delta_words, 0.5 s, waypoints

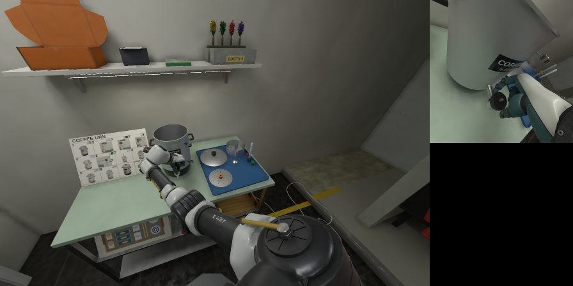R -217 609 594, -1 100 1, 46 -1 89, 15, tips -5 26 125, 35 68 126, 6 45 68, -10 41 61, -21 40 55. Base. Head -46 35. Camera 747, 1 58 82, 100 -1 0

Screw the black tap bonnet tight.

R right 0 close 15t513508500i491492498m500500501r500500501l500500501 B500500500 E501500
